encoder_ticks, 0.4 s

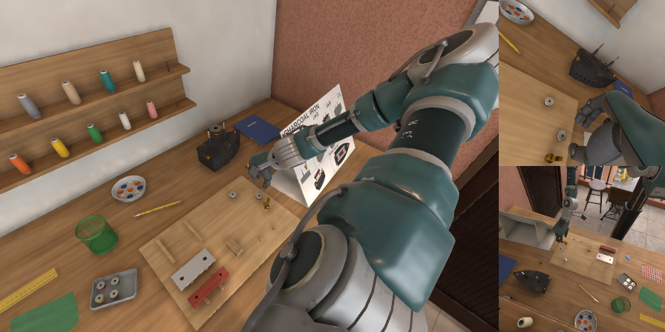R joints 35 110 -82 113 28 -20 85, 320 -535 134, -1 -1 -100, 90 -44 -1, 32, tips 15 24 125, 24 70 126, 6 70 126, -10 40 66, -21 39 60. Torso joints 784. Base. Head -60 45. Camera 92 -77 709, 36 -61 -71, -86 -51 0
2444,3304,1117,3331,2361,1816,3014,32,15,24,125,24,70,126,6,70,126,-10,40,66,-21,39,60,784,0,0,2048,1370,2556

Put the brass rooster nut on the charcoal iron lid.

2507,3318,998,3312,2249,1945,2988,31,15,24,125,24,70,126,6,70,126,-10,41,65,-21,39,60,784,0,0,2048,1371,2556
